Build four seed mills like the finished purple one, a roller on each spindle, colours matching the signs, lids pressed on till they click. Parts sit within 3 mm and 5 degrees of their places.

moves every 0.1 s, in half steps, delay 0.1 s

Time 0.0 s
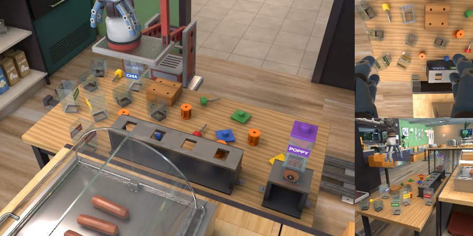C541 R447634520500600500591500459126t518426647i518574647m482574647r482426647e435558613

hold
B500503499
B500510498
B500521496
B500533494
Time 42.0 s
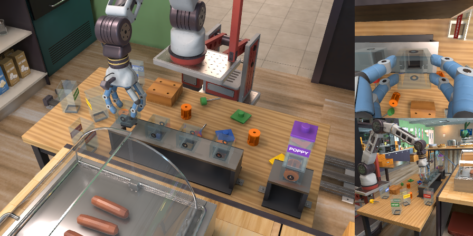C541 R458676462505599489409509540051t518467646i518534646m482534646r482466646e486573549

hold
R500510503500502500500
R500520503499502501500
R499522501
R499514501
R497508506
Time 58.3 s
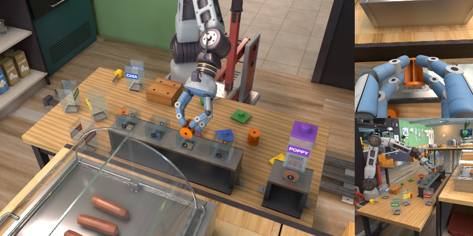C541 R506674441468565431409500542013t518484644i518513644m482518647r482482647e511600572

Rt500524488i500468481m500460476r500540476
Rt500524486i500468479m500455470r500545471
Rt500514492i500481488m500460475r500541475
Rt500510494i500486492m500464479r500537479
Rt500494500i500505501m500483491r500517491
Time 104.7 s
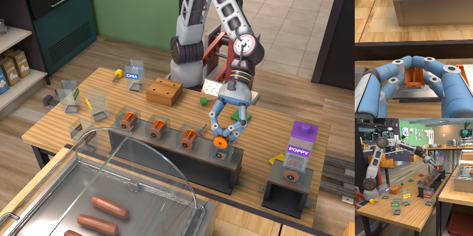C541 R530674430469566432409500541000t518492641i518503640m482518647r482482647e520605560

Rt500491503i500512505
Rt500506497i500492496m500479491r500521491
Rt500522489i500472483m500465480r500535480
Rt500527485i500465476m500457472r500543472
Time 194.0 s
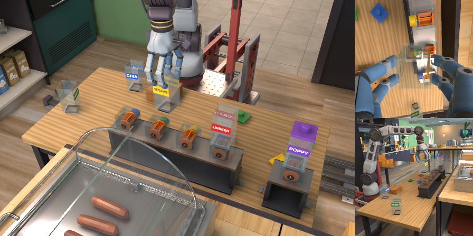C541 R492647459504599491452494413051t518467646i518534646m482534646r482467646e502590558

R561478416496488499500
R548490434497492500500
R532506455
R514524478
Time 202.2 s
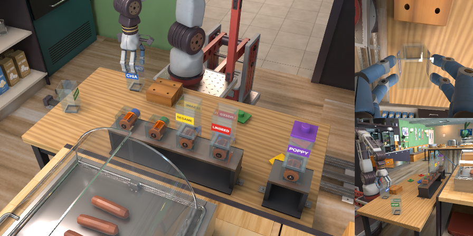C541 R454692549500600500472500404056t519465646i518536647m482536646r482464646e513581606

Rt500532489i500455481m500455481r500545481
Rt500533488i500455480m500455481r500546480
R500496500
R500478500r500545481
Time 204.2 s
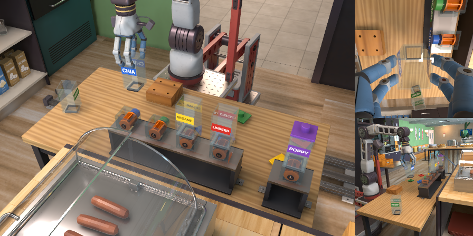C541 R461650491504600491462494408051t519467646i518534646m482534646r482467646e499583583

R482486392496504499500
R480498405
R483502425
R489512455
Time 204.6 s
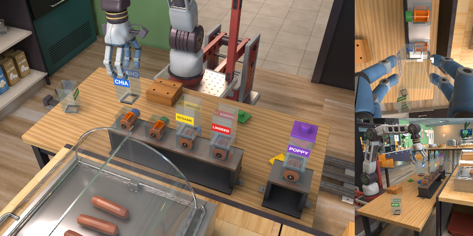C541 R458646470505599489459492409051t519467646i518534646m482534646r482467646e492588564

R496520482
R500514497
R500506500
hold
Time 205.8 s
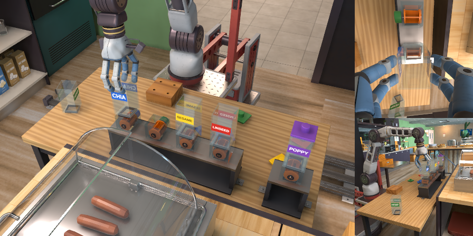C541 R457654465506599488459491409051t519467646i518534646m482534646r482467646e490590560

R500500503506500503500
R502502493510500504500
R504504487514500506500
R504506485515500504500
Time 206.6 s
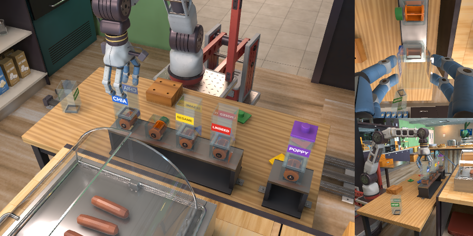C541 R458656462501600500459500409051t519467646i518534646m482534646r482467646e489594552

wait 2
Rt500524493i500464488m500465488r500535488
Rt500508498i500487498m500487498r500513498
Rt500499500i500500501m500500501r500500501
Ri500501500m500501500r500499500
hold
Rt500500499i500500499m500500499
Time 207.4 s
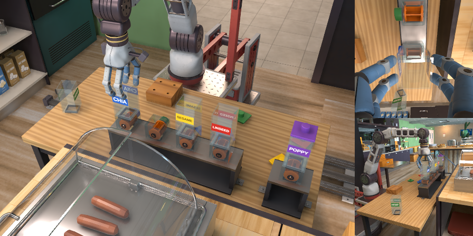C541 R458656462501600500459500409056t519464646i518536647m482536646r482464647e489594552

R500502500t500498500i500502500m500502500r500498500
Rt500494500i500505500m500505500r500495500
Ri500505500m500505500r500494500
Ri500503500m500503500r500496500
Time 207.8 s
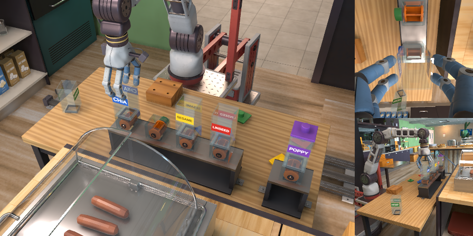C541 R458656462501600500459500409060t519462646i518538646m482538646r482462646e489594552

R500496500t500499500r500499500
R500470500t500500501m500500501
R500444500m500501501r500500501
R496428504
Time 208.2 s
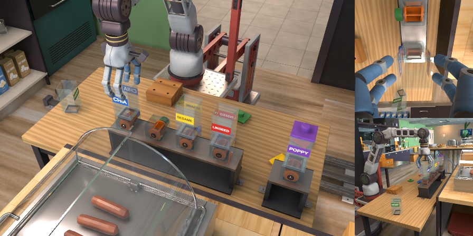C541 R458654462501600500459500409067t519459646i518541646m482541646r482459646e489594552

R489436508t500499500i500501500m500501500r500499500
R473466524500498500500
R454502539500496500500t500498500i500502500m500501500r500498500
R434530556500492500500i500502500m500502500r500498500
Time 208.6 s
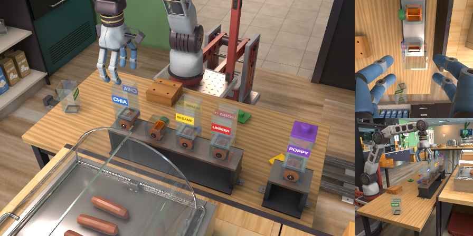C541 R455642464501600499460500408068t519458647i518541646m482542647r482458647e488594552

R421544563500488500500
R416548568501486501500t500498500i500503500m500502500r500498500
R417548570501486501500m500502500r500498500
R417548570501486501500
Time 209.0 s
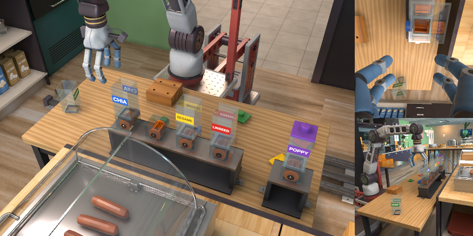C541 R441650476502600499466500406071t519457647i518543646m482544647r482457647e485591560

R417548570500486500500
R417550570500486500500
R416550571501486501500
R416548571500486503500
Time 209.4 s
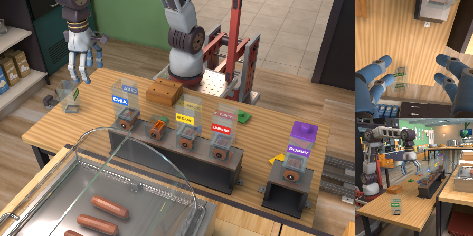C541 R424660490502600499476500403074t519455647i518545646m482545647r482455647e480590566

R416548568500486503500
R416548568501486501500
R418550565501488501500
R431548558500492500500
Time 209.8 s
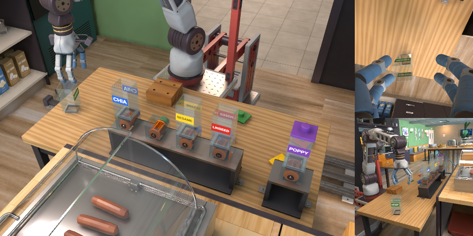C541 R407670504501600500486500401074t519455647i518545646m482545647r482455647e474591569

R447546546500494500500
R469548525
R489542508
R500528500
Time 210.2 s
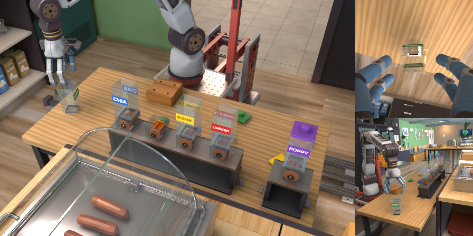C541 R395679514501600500491500400074t519455647i518545646m482545647r482455647e467593570

hold
hold
hold
R500514500t500502500i500497500m500498500r500502500
R499532499500498500500t500507500i500490500m500490500r500510500
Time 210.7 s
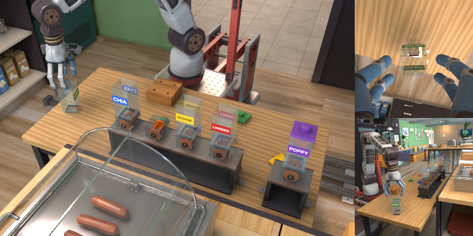C541 R395683514501600500490500400074t519455647i518545646m482545647r482455647e467593570

R499542499t500503500i500497500m500497500r500503500
R500538500t500507499i500490499m500491499r500510499
R500526500t500518497i500475495m500476495r500524495
R500518500t500502500i500498500m500497500r500503500
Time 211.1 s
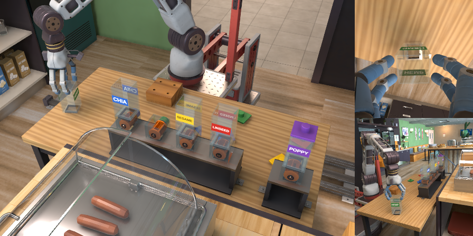C541 R395690514501600500491500400062t519461647i518539646m482539647r482461647e465595568

Rt500504500i500494500m500493500r500507500
Rt500517496i500475494m500475494r500526494
Rt500530491i500458484m500458484r500543484
Rt500534488i500454480m500453479r500547479
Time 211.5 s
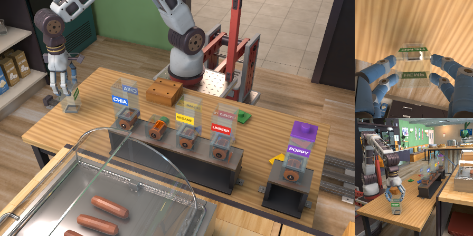C541 R395692514501600500491500400053t519465646i518534646m482534646r482466646e465595568

Rt500533488
R500500500
R503482500
R506464497i500454480
R521458490
R541466482500496500500
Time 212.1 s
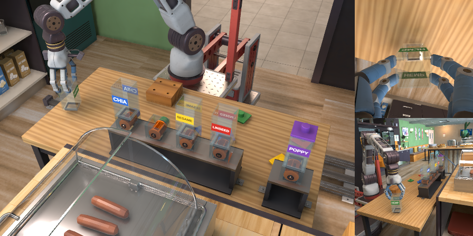C541 R396687514501600500491500400051t519466646i518533646m482534646r482466646e466594569

R567464474499490501500
R585462467499484501500
R595456463499476499500
R597458462497468497500
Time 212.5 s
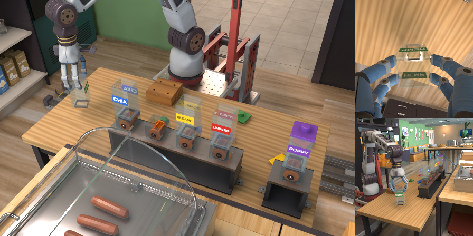C541 R410680508500600499499499400051t519466646i518533646m482534646r482466646e475590571

R595456463496464499500
R597458465496462499500
R597458462496462499500
R597458462496460499500
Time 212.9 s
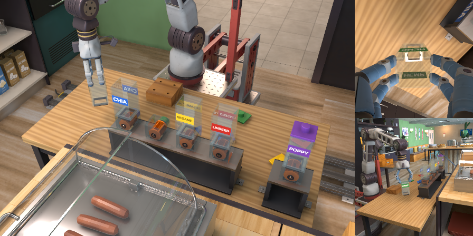C541 R430671500501600497524497403051t519466646i518533646m482534646r482467646e485586574

R597456462496460499500
R595458463496462499500
R595458463494462500500
R597458462494462500500
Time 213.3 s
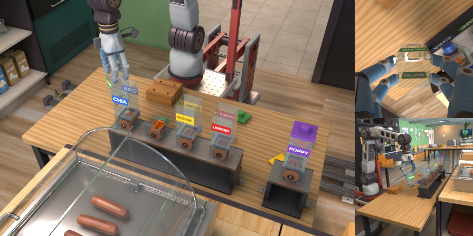C541 R449663493503600495550494413051t519466646i518533646m482534646r482467646e493584577

R595456460494460500500
R595458460496460501500
R595456460496462501500
R591458456496462501500
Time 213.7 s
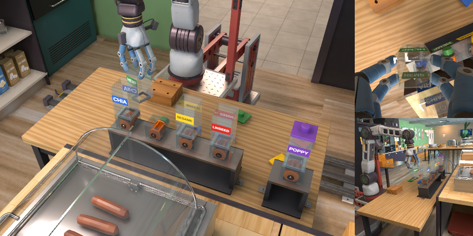C541 R469654485503600492572492431051t519466646i518533646m482534646r482467646e498583579

R576464437494462500500
R558470419494464500500
R527482401496470501500
R503490397496478501500
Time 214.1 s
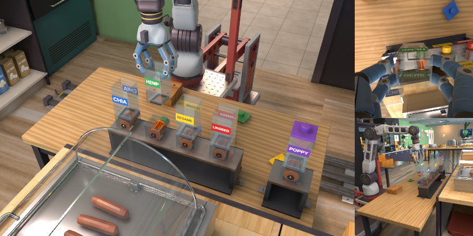C541 R483647471504599490587491451051t519466646i518533646m482534646r482467646e500585572

R487498409497486500500
R485500430
R491512459
R496520482
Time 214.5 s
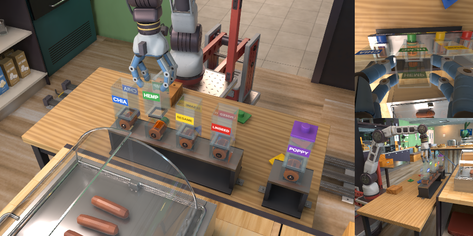C541 R481647454505599489591491459051t519466646i518533646m482534646r482467646e497591555

R500516497
hold
hold
hold
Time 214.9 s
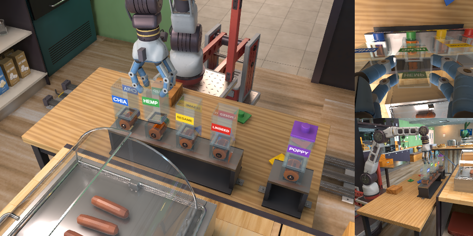C541 R481650453505599489591491459051t519466646i518533646m482534646r482467646e497592553

R499508501
R499518501
R499520501
R500514503
R497508506
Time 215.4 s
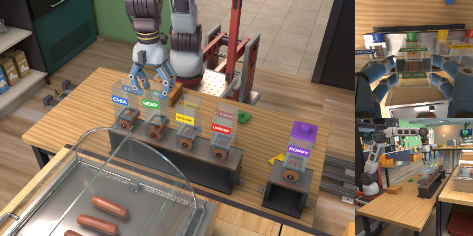C541 R481652453505599489591491459051t519466646i518533646m482534646r482467646e497592553

R497504508
R497500508503500500500
R499500501507500502500
R502502493511500503500
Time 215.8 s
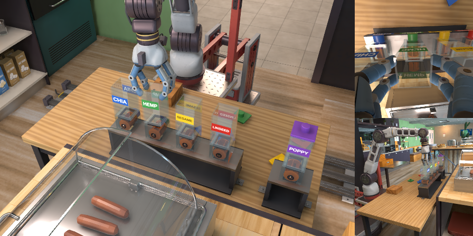C541 R480653455505599489591491459051t519466646i518533646m482534646r482467646e497592554

R504506487514500506500
R506506486514500506500
R504506487513500504500
R503506489
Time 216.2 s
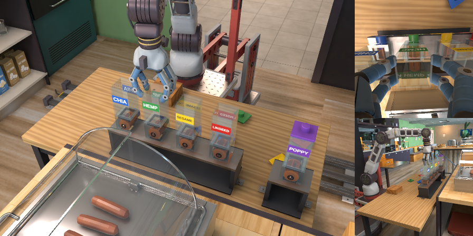C541 R481654453502600498591497458051t519466646i518533646m482534646r482467646e497595548

R503508492
hold
hold
hold
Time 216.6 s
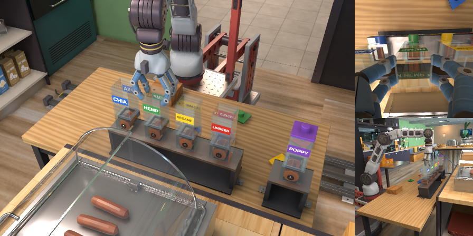C541 R481655451501600501591499458051t519466646i518533646m482534646r482467646e497597545

R501504499t500517496i500475493m500475493r500525493
Rt500501500i500499500m500499500r500501500
Rt500499500i500500501m500501500r500500501
Ri500501500r500500501
Rt500500499r500501500
Rt500499500m500501500r500500499
Rt500496500i500504500m500505500r500496499
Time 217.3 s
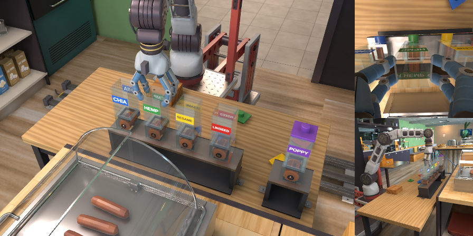C541 R482656451501600501591499458057t519463646i518536646m482536646r482464647e497597544

Rt500495501i500506500m500506500r500494500
Rm500504500
Ri500503500r500498500
R500484500t500500501
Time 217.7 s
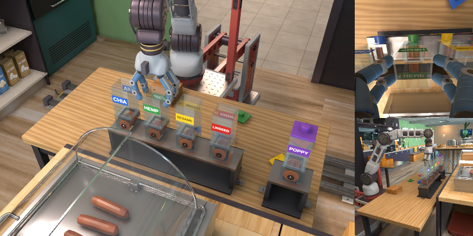C541 R482656451501600501591499458066t519459646i518541646m482541646r482459646e497597544

R500460500t500501500
R501436501t500504500i500497500m500497500r500503500
R507424502500498500500t500507499i500490499m500490499r500510499
R521434507500494500500t500501500i500499500m500499500r500501500
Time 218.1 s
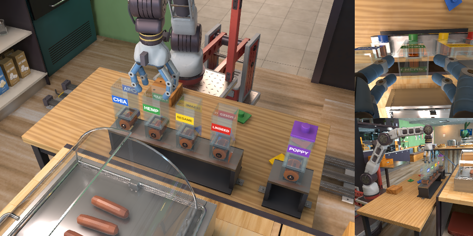C541 R482647451501600501591499458063t519461647i518540646m482540646r482460646e497597544

R542466512500492500500t500502500i500498501m500498501r500502501
R563500519500490500500t500504500i500497501m500497501r500503501
R582528524500486500500
R593540527500482500500t500505500i500493500m500495500r500505500
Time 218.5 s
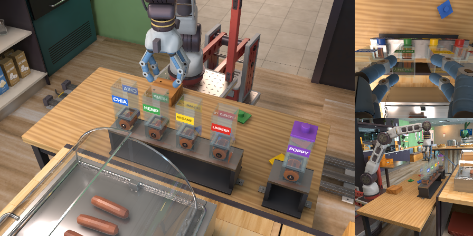C541 R491642454501600500593499464054t519466646i518535647m482535647r482465647e500596546

R597546528500478500500t500505500m500495500r500505500
R599546530500478500500t500505500i500495500m500495500r500505500
R599546530500478500500t500505500i500495500m500495500r500505500
R597546528500478500500t500507498i500488497m500488497r500512497
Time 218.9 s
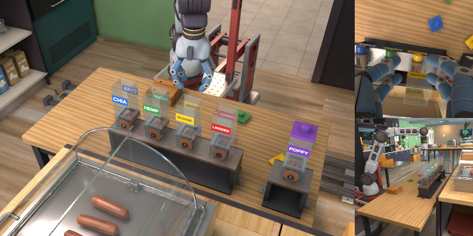C541 R511651460500600501598500478042t519472646i518529647m482529647r482471647e507591554

R594550528500478500500t500501500i500499500m500499500r500501500
R590558527501478499500i500501500m500501500r500499500
R580570525500478497500t500498501r500497501
R566582519499478499500
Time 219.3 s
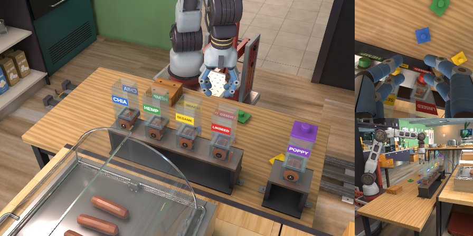C541 R530662466500600501600500494036t519474646i518525646m482526646r482474646e513590558

R548594515499478499500
R531604509500480500500
R515610504500480500500
R507608502500484500500
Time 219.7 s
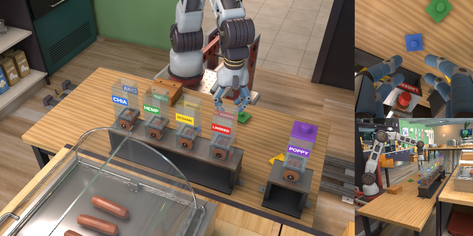C541 R539681469500600500600500508037t519474646i518526646m482526646r482474646e517590557

R500604500500488500500
R500586500
R500564500
R500536500
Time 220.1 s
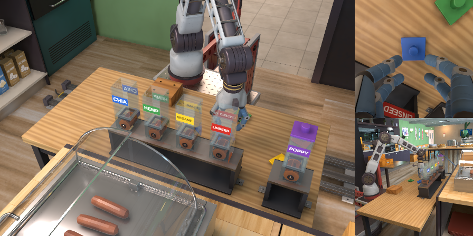C541 R539701469500600501599500515037t519474646i518526646m482526646r482474646e519594551

R500516500
hold
hold
hold
R497516500
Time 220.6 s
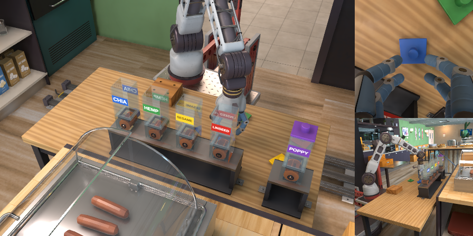C541 R539704469500600500599500515037t519474646i518526646m482526646r482474646e519595549

R497530500t500506499i500492498m500492498r500508498
R497540500500502500500t500501500i500499500m500499500r500501500
R500534500t500503501i500497501m500497501r500503501
R500526500t500505500i500496501m500496501r500504501
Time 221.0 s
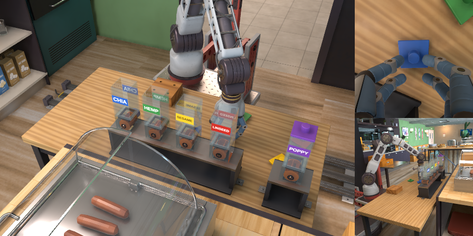C541 R539710469500600500599500514031t519476646i518523646m482523646r482477646e519596547

R500516500t500509500i500492500m500492500r500509500
Rt500505500i500495500m500495500r500505500
Rt500504500i500496500m500495500r500505500
Rt500499500i500501500m500496500r500504500
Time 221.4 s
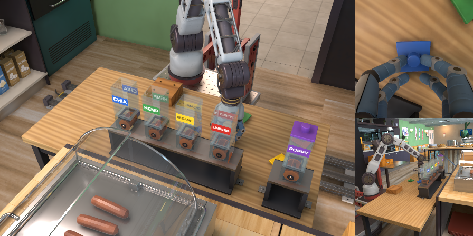C541 R539712469500600500599500514020t519483647i518518647m482517646r482484647e520597545

Rt500513495i500482493m500483493r500517493
Rt500524488i500467483m500469483r500531482
R500498500t500530483i500459474m500465476r500535475
R499478501t500527485i500462477m500474483r500526482
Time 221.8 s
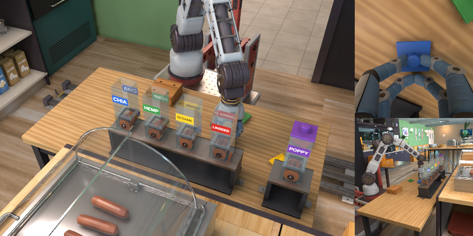C541 R539712469500600500599500514016t519485646i518516646m482505642r482495642e520597545

R494456503t500527486i500462478m500475484r500526484
R477442505t500526487i500463479m500475485r500525485
R456440509500502500500
R436430515499506501500t500525487i500464479m500476485
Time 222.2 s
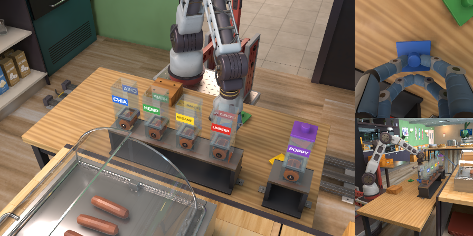C541 R536704469500600500599500514015t519485646i518516646m482505642r482496642e518595549

R425422517500510503500t500525488i500464481m500477486r500524486
R421416519499516504500t500524488i500465481r500523486
R421418519499518504500i500466481m500478487r500522486
R422416520497518506500t500523489i500467482m500479488r500521487
